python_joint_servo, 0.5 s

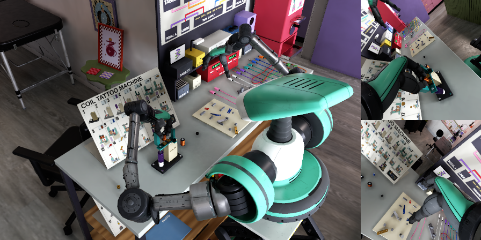R joints 77 60 -32 113 74 -102 31, 470 -262 1198, 0 0 -100, 99 17 0, 96, tips 15 -12 123, 21 106 124, 4 106 125, -13 107 122, -28 104 102. L joints 72 43 -50 101 101 -84 -35, 456 82 1074, -1 -5 -100, -2 100 -5, 10, tips 15 -32 124, 24 -55 126, 7 -58 125, -10 -43 56, -22 -42 50. Torso joints 276. Base. Camera -228 744 1950, 51 -57 -65, -74 -67 0
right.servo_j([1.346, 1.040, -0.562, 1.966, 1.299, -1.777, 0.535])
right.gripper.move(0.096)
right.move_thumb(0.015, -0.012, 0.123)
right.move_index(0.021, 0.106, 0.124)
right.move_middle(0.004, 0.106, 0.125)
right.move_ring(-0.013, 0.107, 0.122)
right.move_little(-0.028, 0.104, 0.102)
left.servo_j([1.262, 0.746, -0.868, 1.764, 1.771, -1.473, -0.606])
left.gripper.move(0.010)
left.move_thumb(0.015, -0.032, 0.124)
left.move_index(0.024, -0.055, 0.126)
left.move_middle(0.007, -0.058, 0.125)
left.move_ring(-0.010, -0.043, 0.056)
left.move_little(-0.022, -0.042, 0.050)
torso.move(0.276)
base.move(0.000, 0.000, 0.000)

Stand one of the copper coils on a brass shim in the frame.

left.servo_j([1.258, 0.747, -0.875, 1.770, 1.760, -1.472, -0.604])
left.gripper.move(0.000)
left.move_thumb(0.017, -0.048, 0.118)
left.move_index(0.022, -0.047, 0.122)
left.move_middle(0.006, -0.050, 0.121)
left.move_ring(-0.010, -0.044, 0.056)
left.move_little(-0.021, -0.042, 0.050)
